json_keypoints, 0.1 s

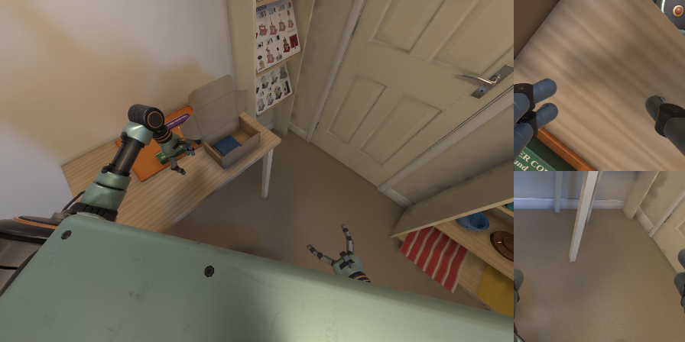R 297 -222 -1, 78 37 -50, 56 -77 31, 126, tips 0 -75 146, 12 74 147, -12 74 147. L 455 382 109, 5 -14 -99, -99 -10 -4, 75, tips 0 49 146, 12 -44 147, -12 -44 146. Base. Head 12 58. Camera 118 15 685, 52 11 -85, 21 -98 0
{"right": {"points": [202.8, -266.7, 59.1, 255.6, -166.1, -23.5, 337.9, -277.8, 22.1], "thumb": [0.0, -74.9, 145.6], "index": [11.5, 73.6, 146.7], "middle": [-11.5, 73.6, 146.7]}, "left": {"points": [448.5, 399.3, 227.4, 407.1, 377.8, 107.0, 502.0, 386.9, 110.6], "thumb": [0.0, 48.7, 145.7], "index": [11.5, -43.8, 146.6], "middle": [-11.5, -43.8, 146.4]}, "base": [0.0, 0.0, 0.000], "head": [0.210, 1.012]}

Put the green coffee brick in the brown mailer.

{"right": {"points": [202.6, -266.5, 59.1, 255.5, -165.9, -23.5, 337.7, -277.7, 22.2]}, "left": {"points": [443.3, 446.8, 219.8, 402.8, 413.8, 102.3, 491.0, 441.9, 100.5], "thumb": [0.0, 46.5, 145.4], "index": [11.5, -44.4, 146.6], "middle": [-11.5, -44.2, 146.4]}, "base": [0.2, -0.1, 0.000]}
